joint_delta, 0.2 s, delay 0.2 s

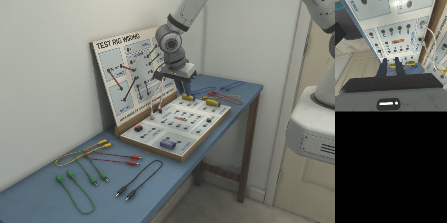R joints -19 39 108 -31 49 -41, 538 70 980, -5 -43 -90, 99 -11 0, 22. Torso joints 613. Base. Camera 91 908 1346, 48 -77 -43, -85 -53 0

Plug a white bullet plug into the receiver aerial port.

R510493496517475508500 B500500500
